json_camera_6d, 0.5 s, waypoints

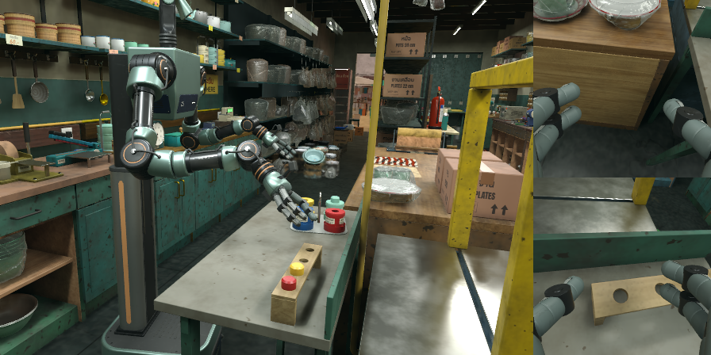R 100 101 987, 63 69 -37, -48 -4 -88, 70, tips 0 -44 146, 12 43 147, -12 43 147. L 106 -102 1760, 78 63 -6, -25 21 -95, 76, tips 0 47 145, 12 -46 147, -12 -46 147. Base. Camera 461, 3 -97 -23
{"right": {"position": [0.100, 0.101, 0.987], "rotation": [0.619, -0.724, -0.304, -0.476, -0.037, -0.879], "gripper": 0.070, "thumb": [0.000, -0.044, 0.146], "index": [0.012, 0.043, 0.147], "middle": [-0.012, 0.043, 0.147]}, "left": {"position": [0.106, -0.102, 1.760], "rotation": [0.580, -0.749, -0.320, -0.249, 0.211, -0.945], "gripper": 0.076, "thumb": [0.000, 0.047, 0.145], "index": [0.012, -0.046, 0.147], "middle": [-0.012, -0.046, 0.147]}, "base": [0.000, 0.000, 0.000]}

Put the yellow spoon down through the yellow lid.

{"right": {"position": [0.058, 0.141, 0.865], "rotation": [0.517, -0.696, -0.498, -0.747, -0.083, -0.660], "gripper": 0.070, "thumb": [0.000, -0.044, 0.145], "index": [0.012, 0.043, 0.147], "middle": [-0.012, 0.043, 0.147]}, "left": {"position": [0.106, -0.102, 1.760], "rotation": [0.580, -0.749, -0.320, -0.249, 0.211, -0.945], "gripper": 0.076, "thumb": [0.000, 0.047, 0.145], "index": [0.012, -0.046, 0.147], "middle": [-0.012, -0.046, 0.147]}, "base": [0.000, 0.000, 0.000]}
